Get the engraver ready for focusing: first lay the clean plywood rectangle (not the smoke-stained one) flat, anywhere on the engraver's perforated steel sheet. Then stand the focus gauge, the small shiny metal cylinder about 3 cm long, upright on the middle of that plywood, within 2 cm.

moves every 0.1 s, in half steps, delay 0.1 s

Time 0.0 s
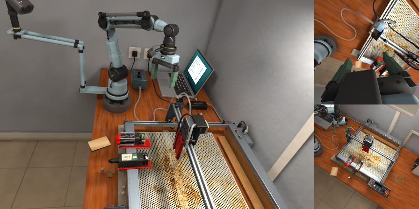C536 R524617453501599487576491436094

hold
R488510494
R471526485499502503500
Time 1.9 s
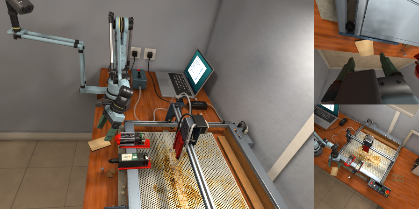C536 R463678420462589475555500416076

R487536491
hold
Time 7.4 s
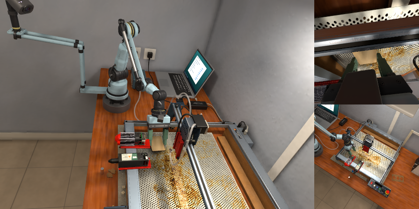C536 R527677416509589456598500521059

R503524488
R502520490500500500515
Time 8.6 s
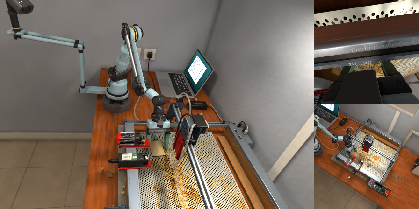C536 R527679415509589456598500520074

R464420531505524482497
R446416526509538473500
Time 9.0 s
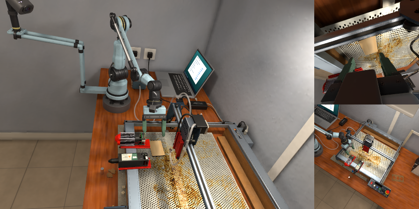C536 R519663421514590459599485499071

R412438491519560462480
R407450478523564460500
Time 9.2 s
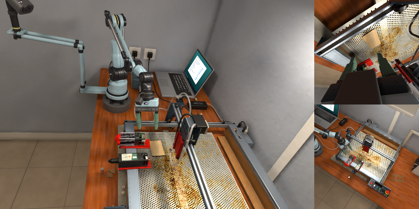C536 R512657421517590461595475483062

R405460468525566459491
R403472455528568460500
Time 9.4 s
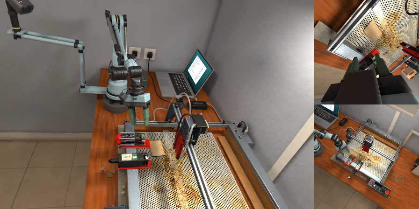C536 R502652419522591464584464460051

R408484446531568463496
R413498438534568464500
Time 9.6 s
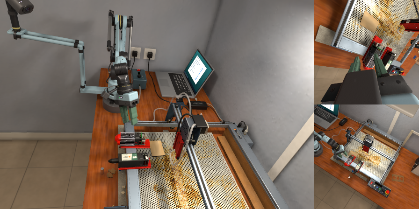C536 R492648415527591467565458437042

R418510431534568464500
R426526424535566466500
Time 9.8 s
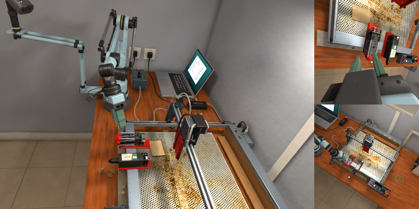C536 R483648408532590471541460418038

R439542423535562470500
R454558422534558475500
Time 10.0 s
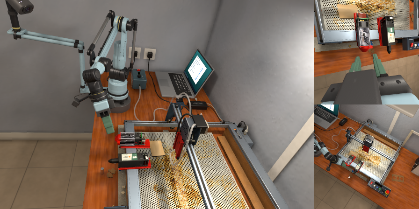C536 R473651398539589475508470405038

R470572428533552477500
R489584436530546479500
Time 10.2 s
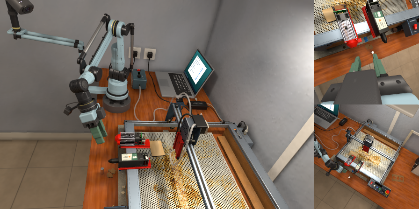C536 R469658390542588478486483403038

R503588450525538483500
R512572470514522491500
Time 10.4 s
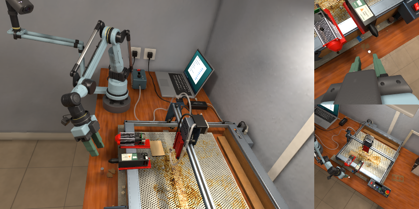C536 R468665385545587480472493404038

R514554482505510497500
R510526493
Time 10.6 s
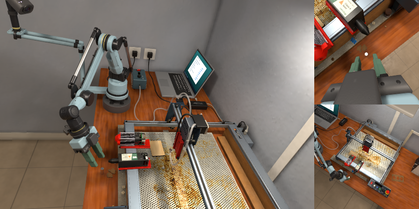C536 R469673381547587482463500407038

R504508498
hold
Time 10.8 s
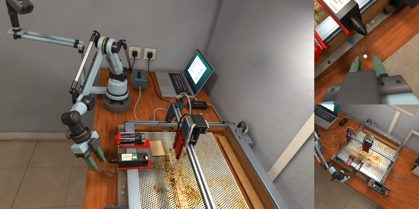C536 R470677380547587482462501407038

hold
R504518503
R507536505
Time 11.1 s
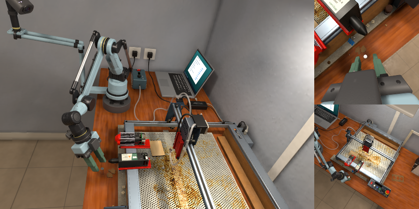C536 R470677381546587481462500407038

R511540504
R511532499
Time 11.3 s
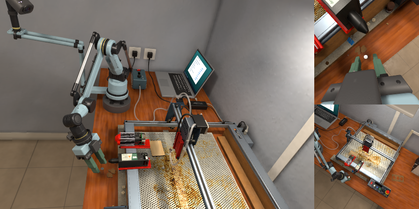C536 R471682381546587481462500407038

R507518497
hold
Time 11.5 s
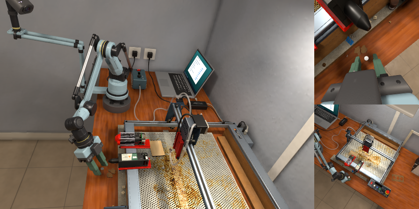C536 R472685381546587481462500407038

R500500500
R500500500500500500462
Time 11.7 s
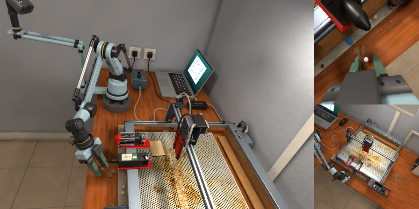C536 R473685381546587481462500407038

hold
hold
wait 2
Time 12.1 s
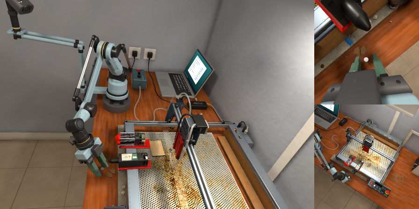C536 R473685381546587481462500407027

hold
hold
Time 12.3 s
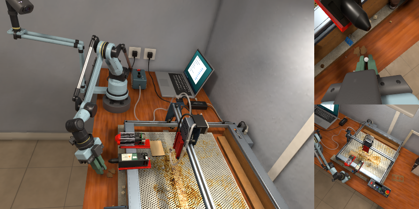C536 R473685381546587481462500407011

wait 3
R493482508
R486462518
